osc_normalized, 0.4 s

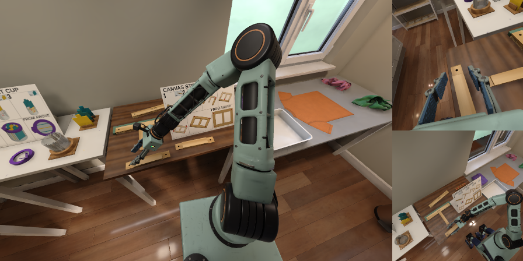R 350 366 75, -8 72 -69, 99 11 -1, 60. Base. Camera -4 122 643, 63 -10 -77, -16 -99 0

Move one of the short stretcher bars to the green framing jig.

[-0.047, -0.047, -0.003, 0.015, 0.005, 0.086, 0.13, 0.000, 0.000, 0.000]
